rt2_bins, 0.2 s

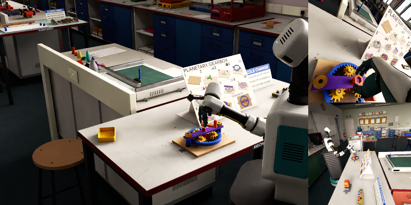R 432 -489 108, 0 0 -100, 53 -85 0, 24, tips 14 27 124, 24 65 125, 6 66 125, -10 43 56, -22 42 51. Base. Camera -68 1057 885, 41 -83 -38, -90 -43 -3

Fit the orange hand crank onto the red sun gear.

0 128 127 125 127 129 126 233 128 128 128 128 128 128 128 128 128 128 128 128 128 128 128 128 128 128
